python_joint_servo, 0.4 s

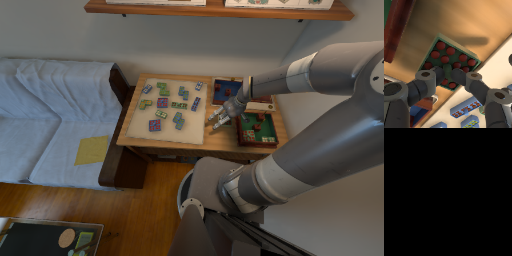R joints 45 14 53 135 -17 36 -124, 441 70 134, 7 14 -99, -62 78 6, 7, tips 0 -16 175, 30 95 177, 0 14 177, -30 96 176. Torso joints 699. Base. Camera 1 172 788, 44 11 -89, 24 -97 0
arm.servo_j([0.782, 0.250, 0.930, 2.355, -0.297, 0.636, -2.170])
arm.gripper.move(0.007)
arm.move_thumb(0.000, -0.016, 0.175)
arm.move_index(0.030, 0.095, 0.177)
arm.move_middle(0.000, 0.014, 0.177)
arm.move_ring(-0.030, 0.096, 0.176)
torso.move(0.699)
base.move(0.000, 0.000, 0.000)

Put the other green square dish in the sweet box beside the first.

arm.servo_j([0.994, 0.325, 0.860, 2.259, -0.365, 0.725, -2.473])
arm.gripper.move(0.000)
arm.move_thumb(0.000, 0.004, 0.165)
arm.move_index(0.030, 0.094, 0.177)
arm.move_middle(0.000, -0.018, 0.160)
arm.move_ring(-0.030, 0.095, 0.176)
base.move(0.000, 0.000, 0.001)
